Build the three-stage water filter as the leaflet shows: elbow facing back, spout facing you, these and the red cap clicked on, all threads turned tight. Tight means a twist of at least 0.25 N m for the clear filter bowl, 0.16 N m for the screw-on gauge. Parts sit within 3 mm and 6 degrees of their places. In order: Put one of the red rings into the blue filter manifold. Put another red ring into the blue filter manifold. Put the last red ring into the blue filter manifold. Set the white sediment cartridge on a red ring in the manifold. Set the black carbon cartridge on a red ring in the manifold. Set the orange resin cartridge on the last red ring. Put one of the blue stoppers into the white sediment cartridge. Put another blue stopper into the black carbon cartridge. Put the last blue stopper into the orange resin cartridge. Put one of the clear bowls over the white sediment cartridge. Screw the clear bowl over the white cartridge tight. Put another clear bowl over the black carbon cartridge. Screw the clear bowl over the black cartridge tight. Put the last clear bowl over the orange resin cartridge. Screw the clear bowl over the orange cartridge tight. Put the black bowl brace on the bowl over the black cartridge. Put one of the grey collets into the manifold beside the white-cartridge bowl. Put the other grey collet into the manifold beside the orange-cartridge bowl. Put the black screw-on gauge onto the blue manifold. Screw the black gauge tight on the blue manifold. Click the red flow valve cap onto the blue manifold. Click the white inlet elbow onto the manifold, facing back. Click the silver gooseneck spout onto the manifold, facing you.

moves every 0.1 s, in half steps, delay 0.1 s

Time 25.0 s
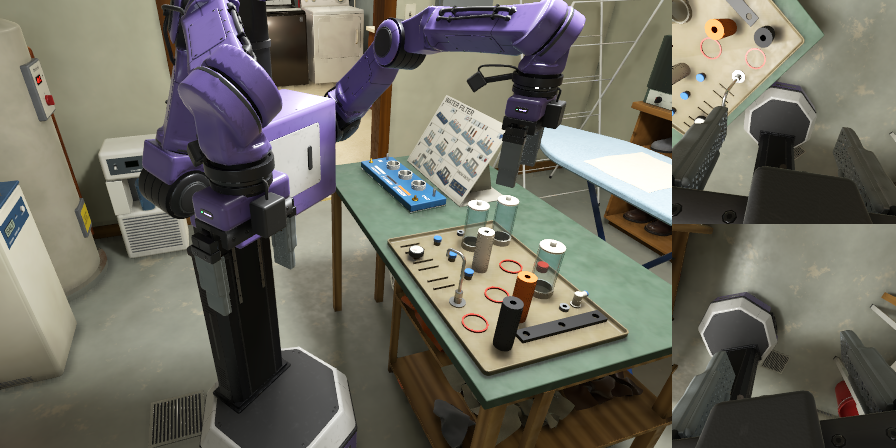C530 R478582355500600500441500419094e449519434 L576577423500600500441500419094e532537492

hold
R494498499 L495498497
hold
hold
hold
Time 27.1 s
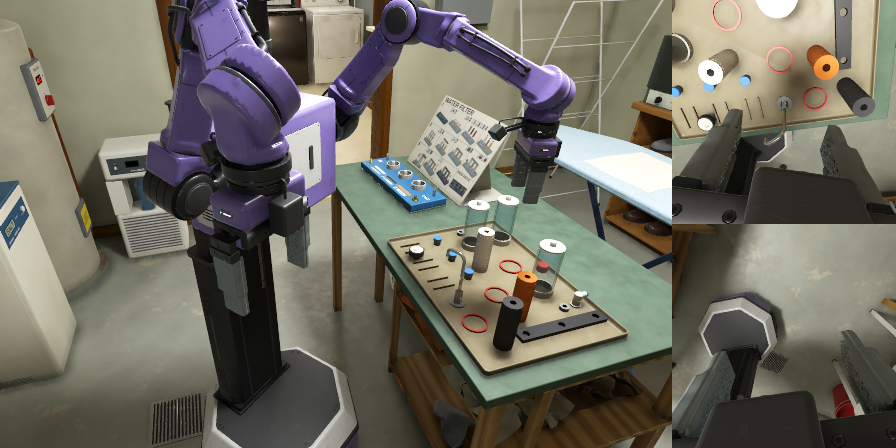C530 R481582355500600500443500418094e452519433 L602612470499600499502499400070e539530517

L557584607502458498500e539522529
L556588603500458498500
L550598594500462498500
L538614572500472500500
L524628546502482500500
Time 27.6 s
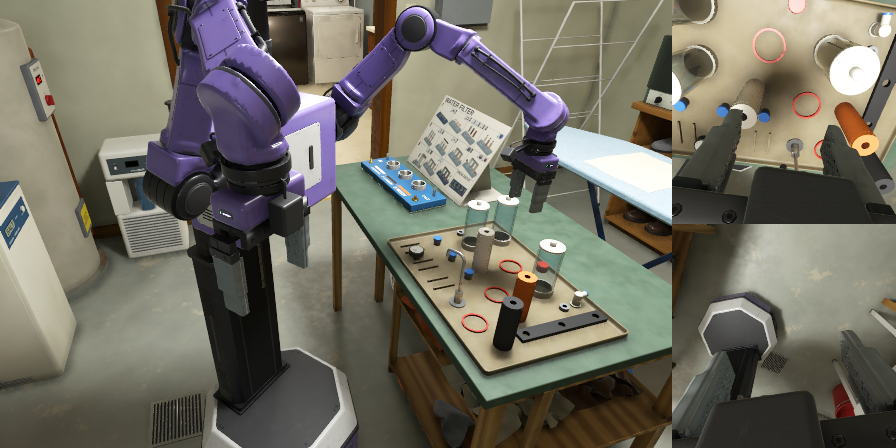C530 R481582355500600500443500418094e452519433 L614631491500600499532500405070e549536522

L516640525502490500500
L510644516502494498500
L507642513500496498500
L506634509500496498500
L504610507
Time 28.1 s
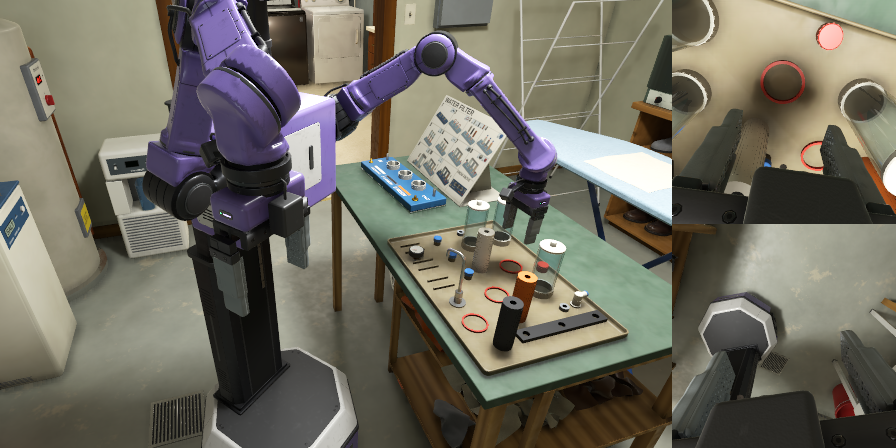C530 R481582354500600500443500418094e452519433 L617657497500600500538501408070e557548519

L503584505500498498500
L500550502
hold
hold
hold
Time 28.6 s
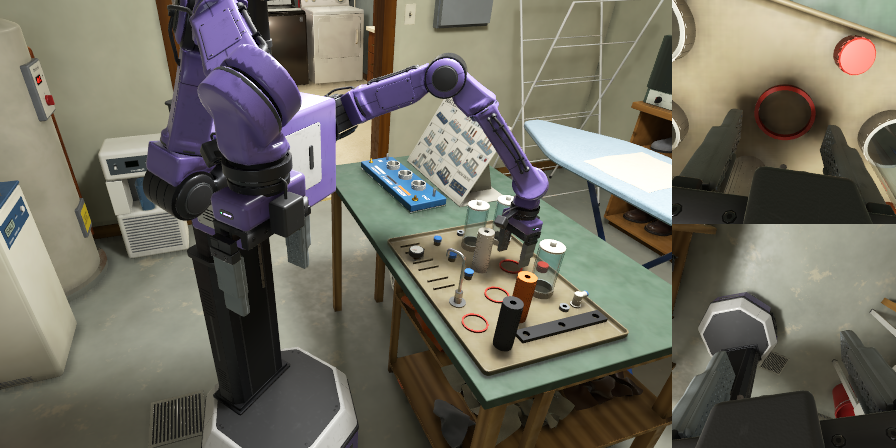C530 R481582355500600500443500418094e452519433 L618674498500600500540500408070e563558517

hold
hold
L502520500
L502538500
L502544500
L502536500
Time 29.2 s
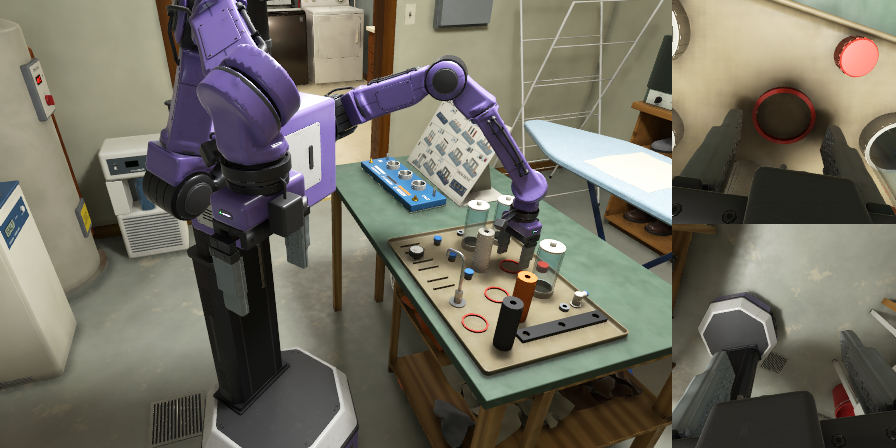C530 R481582355500600500443500418094e452519433 L618677498500600500540500408070e564560517

L502522500
hold
L500502500
hold
hold
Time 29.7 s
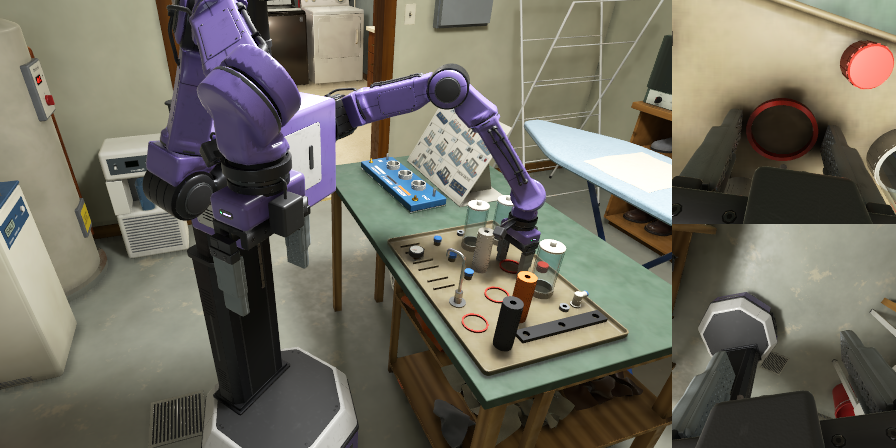C530 R481582355500600500443500418094e452519433 L618681498500600500540500408070e565564516

hold
L500500500500500500460
L500500500500500500460
L500500500500500500460
L500500500500500500490
L498478502500500500490
L496440509500500500490
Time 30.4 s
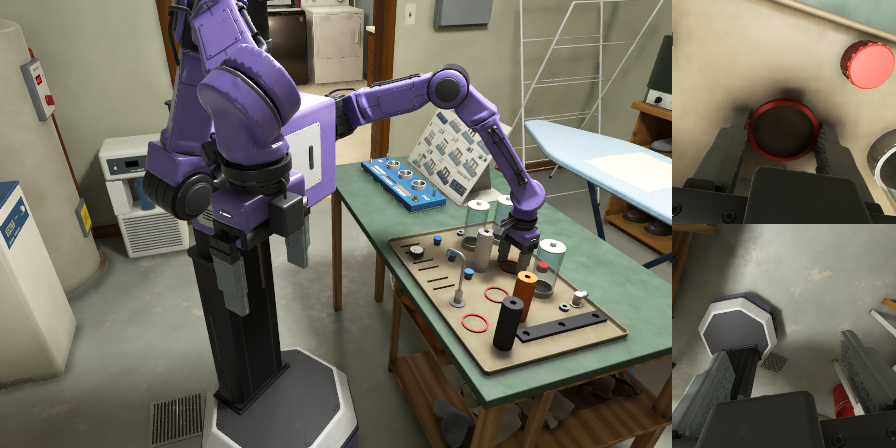C530 R481582355500600500443500418094e452519433 L618681498500600500540500408059e565564516

L495398513
L490372519
L490362520e455408538
L488358523500498502500
L489360527
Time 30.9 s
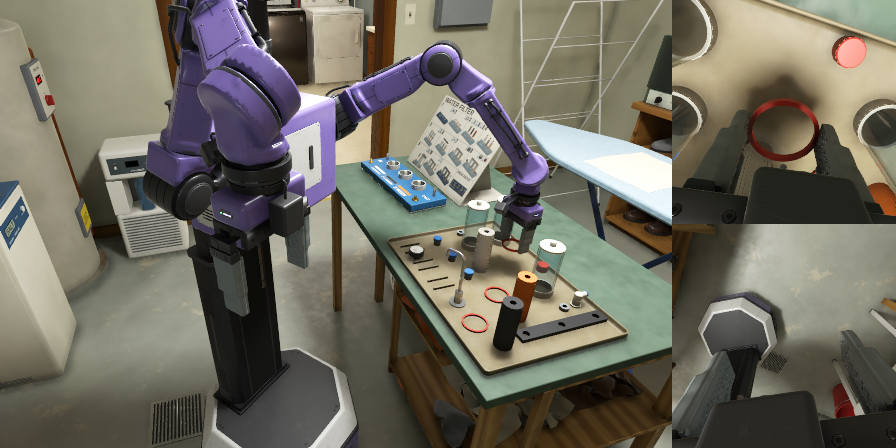C530 R481582355500600500443500418094e452519433 L617662500501600500540499408059e559549520

L486364532
L478388550
L463424579
L453462606500498502500
L446490624
